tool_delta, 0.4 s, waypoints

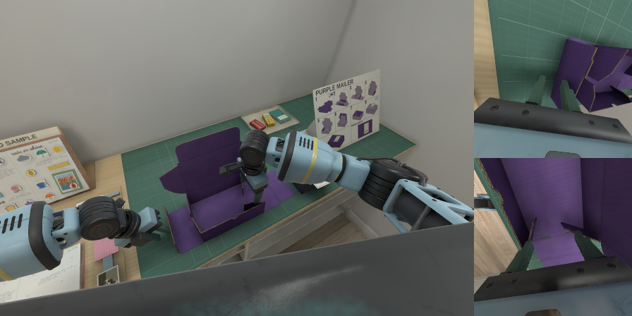R 45 550 355, 0 100 3, -47 -3 88, 80. L -231 585 217, 34 92 17, 82 -38 42, 30. Base. Camera 630, 0 74 67, 100 0 0

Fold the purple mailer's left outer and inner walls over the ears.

R503500511498501501499 L501564485487500500501 B500500500
